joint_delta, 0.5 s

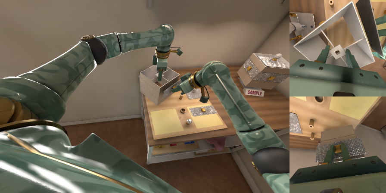R joints 61 3 -51 79 83 -93 12, 539 86 166, 18 54 -82, -95 32 0, 21. L joints 89 29 -84 70 119 -110 12, 580 202 181, 0 0 -100, -90 -43 0, 50. Torso joints 359. Base. Camera 125 38 571, 55 32 -77, 50 -87 0

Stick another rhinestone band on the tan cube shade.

R483481496454470545454479 L501500500501500500501490 B500500500
